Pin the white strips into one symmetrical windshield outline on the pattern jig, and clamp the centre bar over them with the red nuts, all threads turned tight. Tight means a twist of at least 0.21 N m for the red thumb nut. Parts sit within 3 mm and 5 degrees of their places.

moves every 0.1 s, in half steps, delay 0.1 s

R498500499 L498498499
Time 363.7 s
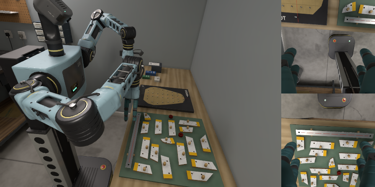C532 R495608392500600500508500600112t519434631i519566631m481566631r481434631e465564322 L486594472500600500493500400112t519566631i519434631m481434631r481566631e436531529

hold
R502502505504500500500
R508506512511502496500
R516510523518502493500
R527516534526504490500 L496500498
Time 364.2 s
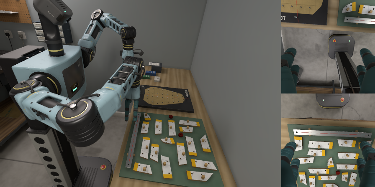C532 R496609394501600505508495600112t519434631i519566631m481566631r481434631e465565322 L486594472500600500493500400112t519566631i519434631m481434631r481566631e436530529

R538518543533504486500
R547518552540506483500
R558516557549508478500e494534489
R567512561555510474500e491538485
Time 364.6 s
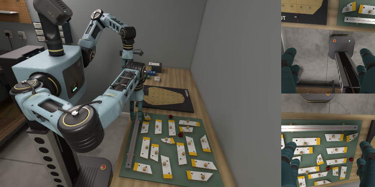C532 R503612401508597522510477597112t519434631i519566631m481566631r481434631e465568321 L486594472500600500493500400112t519566631i519434631m481434631r481566631e436530529

R576506560561510470500e488542484
R583496559566510464500
R589486551569512458500
R592474539571514453500
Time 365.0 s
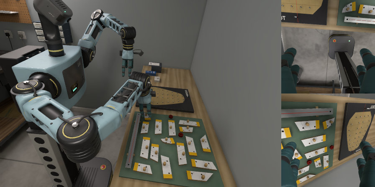C532 R519613414528578556507440580112t519434631i519566631m481566631r481434631e463578318 L486594472500600500493500400112t519566631i519434631m481434631r481566631e436531529

R591464523574514447500e471558476
R585456505574514441500
R572448486572514436500
R556442464570516431500
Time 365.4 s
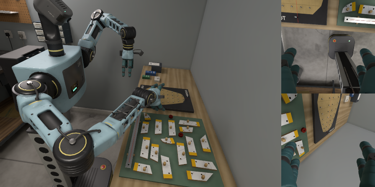C532 R533606418549543576492415553112t519434631i519566631m481566631r481434631e460585316 L486594472500600500493500400112t519566631i519434631m481434631r481566631e436531529

R536438439567516427500
R514436414564512421500e449548473
R490432384553508414500e448532470
R465432362535494411500e445510462
